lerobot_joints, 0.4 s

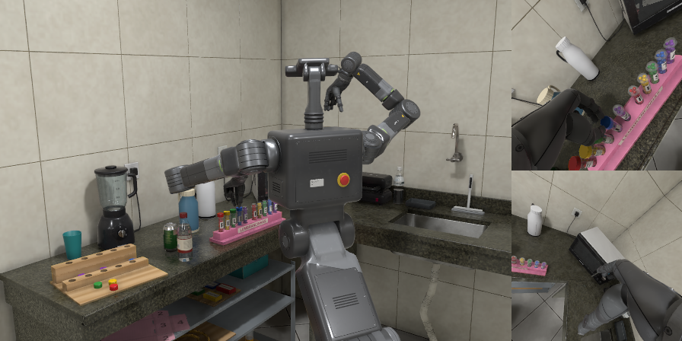R joints 126 64 -72 102 -88 106 -142, 392 -330 539, 0 0 -100, 100 0 0, 96, tips 15 -12 123, 21 106 124, 4 106 125, -13 107 122, -28 104 102. L joints 68 36 -79 115 35 -89 81, 465 101 145, 1 0 -100, -100 -9 -1, 11, tips 15 -32 124, 24 -59 126, 7 -59 126, -10 -40 66, -22 -39 59. Torso joints 330. Base. Camera -1383 804 681, 90 -39 -19, -40 -92 -1
{"right_j1.pos": 125.8, "right_j2.pos": 63.5, "right_j3.pos": -71.9, "right_j4.pos": 101.7, "right_j5.pos": -87.6, "right_j6.pos": 106.1, "right_j7.pos": -141.8, "right_grip.pos": 100, "right_thumb_x.pos": 15.0, "right_thumb_y.pos": -12.0, "right_thumb_z.pos": 123.1, "right_index_x.pos": 21.1, "right_index_y.pos": 105.6, "right_index_z.pos": 124.2, "right_middle_x.pos": 4.0, "right_middle_y.pos": 106.3, "right_middle_z.pos": 125.3, "right_ring_x.pos": -12.5, "right_ring_y.pos": 106.7, "right_ring_z.pos": 121.6, "right_little_x.pos": -28.1, "right_little_y.pos": 104.4, "right_little_z.pos": 102.2, "left_j1.pos": 67.9, "left_j2.pos": 35.6, "left_j3.pos": -79.3, "left_j4.pos": 115.4, "left_j5.pos": 34.7, "left_j6.pos": -89.4, "left_j7.pos": 81.0, "left_grip.pos": 12, "left_thumb_x.pos": 15.0, "left_thumb_y.pos": -32.4, "left_thumb_z.pos": 124.3, "left_index_x.pos": 23.9, "left_index_y.pos": -58.7, "left_index_z.pos": 125.8, "left_middle_x.pos": 6.5, "left_middle_y.pos": -58.9, "left_middle_z.pos": 125.7, "left_ring_x.pos": -10.0, "left_ring_y.pos": -40.0, "left_ring_z.pos": 66.3, "left_little_x.pos": -21.7, "left_little_y.pos": -38.6, "left_little_z.pos": 59.4, "t1.pos": 329.8, "forward.pos": 0.0, "left.pos": 0.0, "turn_left.pos": 0.0}

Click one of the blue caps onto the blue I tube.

{"right_j1.pos": 125.8, "right_j2.pos": 63.5, "right_j3.pos": -71.9, "right_j4.pos": 101.6, "right_j5.pos": -87.6, "right_j6.pos": 106.1, "right_j7.pos": -141.8, "right_grip.pos": 100, "right_thumb_x.pos": 14.9, "right_thumb_y.pos": -12.0, "right_thumb_z.pos": 123.1, "right_index_x.pos": 21.1, "right_index_y.pos": 105.6, "right_index_z.pos": 124.3, "right_middle_x.pos": 3.9, "right_middle_y.pos": 106.3, "right_middle_z.pos": 125.3, "right_ring_x.pos": -12.6, "right_ring_y.pos": 106.7, "right_ring_z.pos": 121.6, "right_little_x.pos": -28.2, "right_little_y.pos": 104.3, "right_little_z.pos": 102.2, "left_j1.pos": 67.8, "left_j2.pos": 35.6, "left_j3.pos": -79.3, "left_j4.pos": 115.4, "left_j5.pos": 34.7, "left_j6.pos": -89.4, "left_j7.pos": 81.0, "left_grip.pos": 0, "left_thumb_x.pos": 15.1, "left_thumb_y.pos": -38.8, "left_thumb_z.pos": 124.3, "left_index_x.pos": 23.9, "left_index_y.pos": -51.1, "left_index_z.pos": 125.3, "left_middle_x.pos": 6.4, "left_middle_y.pos": -50.3, "left_middle_z.pos": 124.8, "left_ring_x.pos": -10.0, "left_ring_y.pos": -39.9, "left_ring_z.pos": 66.5, "left_little_x.pos": -21.6, "left_little_y.pos": -38.7, "left_little_z.pos": 58.5, "t1.pos": 329.8, "forward.pos": -0.1, "left.pos": 0.1, "turn_left.pos": 0.0}
